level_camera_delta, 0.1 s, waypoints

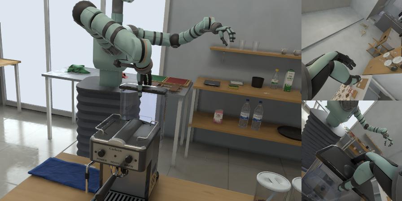R -5 271 976, 4 99 14, 29 -15 94, 74, tips 13 -1 105, 20 86 105, 6 84 106. L 424 103 1451, 32 79 -52, -42 61 67, 27, tips 13 -19 104, 20 -59 105, 6 -59 106. Base. Camera 662, 2 30 95, 100 -8 0

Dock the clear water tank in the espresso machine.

R500498501500500500486t501531499i498486503m500481499 L499499501500500500500 B500500500
